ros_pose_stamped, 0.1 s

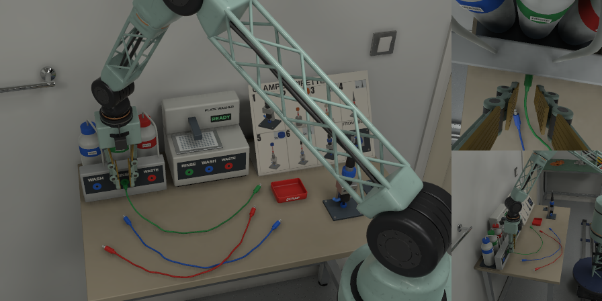R 554 -692 103, 1 -9 -100, -100 -3 0, 30. Camera 565 694 1230, -18 -78 -60, -97 23 0
pose: {position: {x: 0.5541, y: -0.6917, z: 0.1032}, orientation: {x: 0.717, y: -0.696, z: 0.033, w: 0.029}}
gripper: {position: 0.0295}

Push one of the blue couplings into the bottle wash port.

pose: {position: {x: 0.5560, y: -0.6581, z: 0.1122}, orientation: {x: 0.749, y: -0.661, z: 0.035, w: 0.027}}
